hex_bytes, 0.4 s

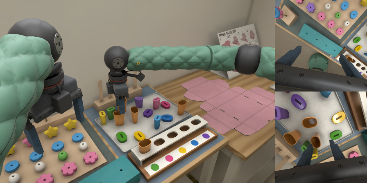R -74 488 655, 1 100 -1, 30 -1 -95, 48. L -182 328 349, 0 100 0, 53 0 85, 110. Camera 601, -1 54 84, 100 1 0

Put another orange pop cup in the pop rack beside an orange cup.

7E67528C27F480583C9027FD8037FD800800800000
